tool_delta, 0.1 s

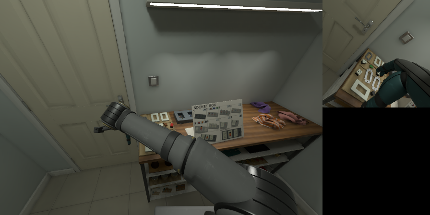R -133 373 336, 0 100 0, 0 0 100, 81, tips 13 -10 103, 18 89 104, 3 90 105. Base. Camera 676, 0 57 82, 100 0 0

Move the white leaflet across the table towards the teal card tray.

R500499500500500500500 B528450512
